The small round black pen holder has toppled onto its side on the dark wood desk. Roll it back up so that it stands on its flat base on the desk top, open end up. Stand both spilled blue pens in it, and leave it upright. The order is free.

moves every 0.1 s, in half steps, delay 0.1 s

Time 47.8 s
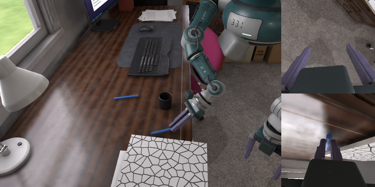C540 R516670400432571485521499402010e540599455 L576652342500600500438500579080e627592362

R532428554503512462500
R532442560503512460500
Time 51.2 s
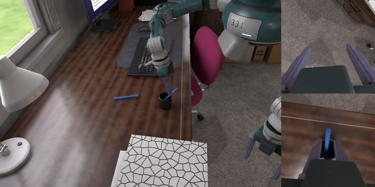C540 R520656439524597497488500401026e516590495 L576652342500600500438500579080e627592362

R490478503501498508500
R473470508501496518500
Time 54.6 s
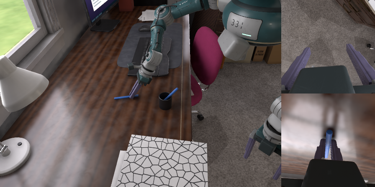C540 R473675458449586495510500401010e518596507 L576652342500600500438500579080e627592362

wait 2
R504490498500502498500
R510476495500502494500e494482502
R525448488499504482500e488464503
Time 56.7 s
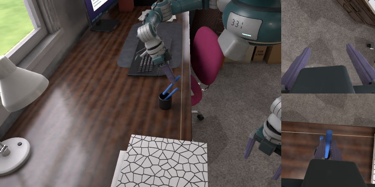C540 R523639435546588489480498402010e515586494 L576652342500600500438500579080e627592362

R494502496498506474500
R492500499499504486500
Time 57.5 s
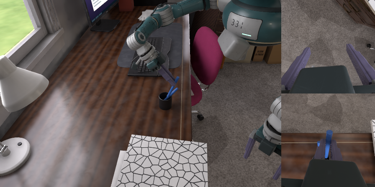C540 R523641434561578485475500403010e516589490 L576652342500600500438500579080e627592362

R478560506
R480560505
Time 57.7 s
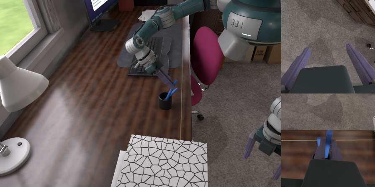C540 R521646434561578485475500403010e517591488 L576652342500600500438500579080e627592362

R482548505
R486534503
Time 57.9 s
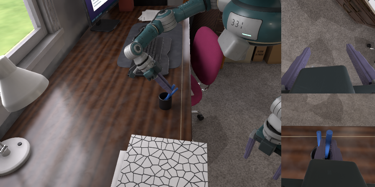C540 R519652435561578485475500403010e518593486 L576652342500600500438500579080e627592362

R490520503500500500516
R496510500
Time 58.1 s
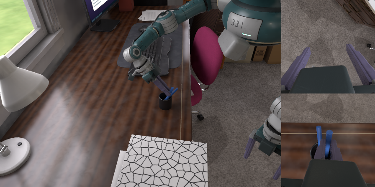C540 R518655435561578484475500403010e519595483 L576652342500600500438500579080e627592362

hold
hold
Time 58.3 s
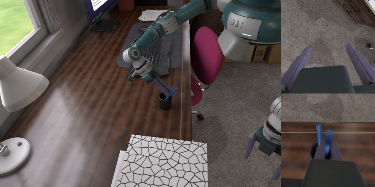C540 R517656435561577485475500403012e519595482 L575652342500600500438500579080e627592362

hold
hold
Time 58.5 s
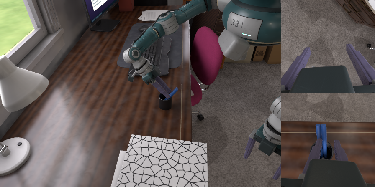C540 R517656435561578485475500403026e519595482 L576652342500600500438500579080e627592362

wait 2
R496482506
R495460512e486476531
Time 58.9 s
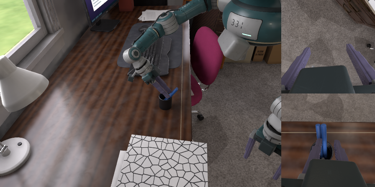C540 R517656435561578485475500403026e519595482 L576652342500600500438500579080e627592362

R499434520
R510420525500500500540
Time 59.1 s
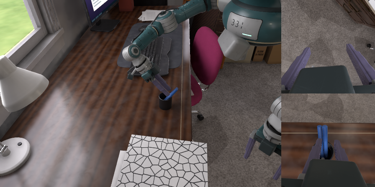C540 R517652436561578485475500403026e518593485 L576652342500600500438500579080e627592362

R520422527500500500540
R526434524500500498540
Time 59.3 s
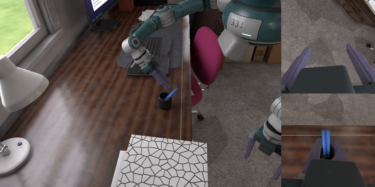C540 R518644439561578484475500403026e516589491 L576652342500600500438500579080e627592362

R523454518500500498540
R515470511500500498540
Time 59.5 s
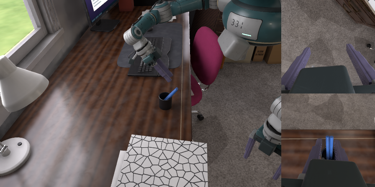C540 R520637441560578484475500403028e515587497 L576652342500600500438500579080e627592362

R506486506500498498540
R502496502502498498534
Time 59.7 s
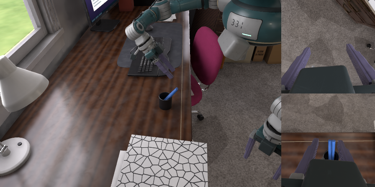C540 R522634443560578484475500403046e515586500 L576652342500600500438500579080e627592362

hold
R502500498500500500500
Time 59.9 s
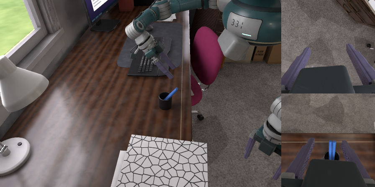C540 R522633443561578485475500403064e515586499 L576652342500600500438500579080e627592362

hold
R500502500
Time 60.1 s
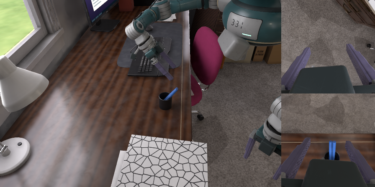C540 R522633443561578485475501403080e515586499 L576652342500600500438500579080e627592362

hold
hold
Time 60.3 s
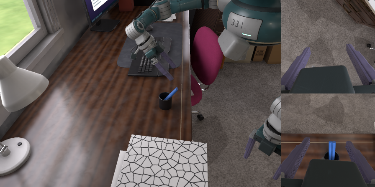C540 R522633443561578485475500403080e515586499 L576652342500600500438500579080e627592362

hold
hold
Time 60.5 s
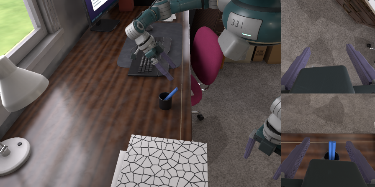C540 R522633443561578485475500403080e515586499 L576652342500600500438500579080e627592362

hold
hold
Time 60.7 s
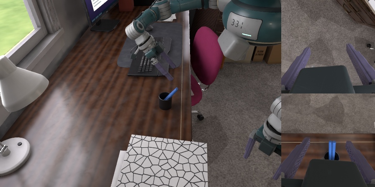C540 R522633443561578485475500403080e515586499 L576652342500600500438500579080e627592362

hold
hold
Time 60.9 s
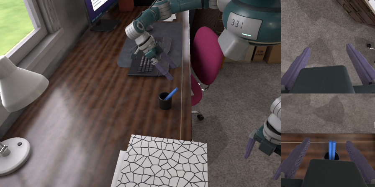C540 R522633443561578485475500403080e515586499 L576652342500600500438500579080e627592362

hold
hold
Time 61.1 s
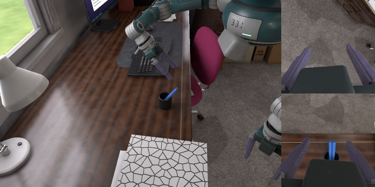C540 R522633443561578485475500403080e515586499 L576652342500600500438500579080e627592362

done
